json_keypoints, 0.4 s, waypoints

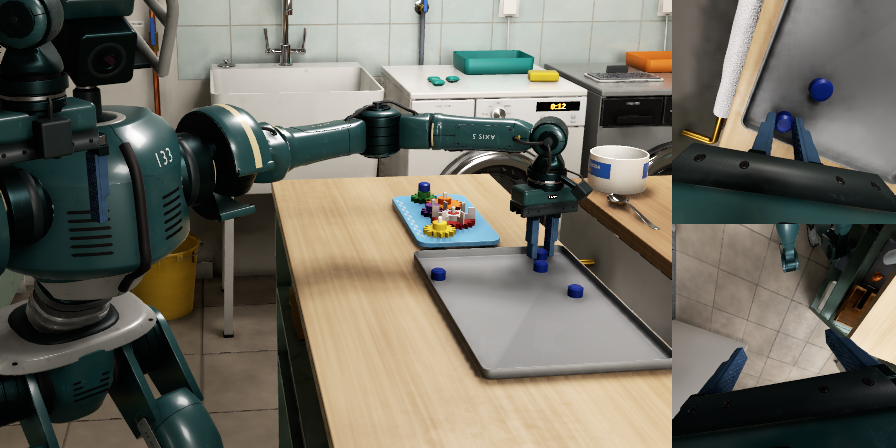R 350 -226 294, 0 0 -100, 0 100 0, 110. L 310 716 20, 0 0 -100, -38 -92 0, 24. Base. Camera 1223 -627 603, -70 64 -32, 68 74 0
{"right": {"points": [349.9, -225.9, 413.7, 350.0, -290.9, 293.7, 350.0, -160.9, 293.8]}, "left": {"points": [310.0, 715.7, 139.8, 301.3, 695.7, 19.7, 318.1, 736.3, 19.8]}, "base": [0.0, 0.0, 0.000]}

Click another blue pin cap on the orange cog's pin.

{"left": {"points": [300.2, 718.5, 190.3, 296.1, 709.4, 70.3, 303.9, 728.3, 70.4]}, "base": [-0.1, 0.0, 0.000]}
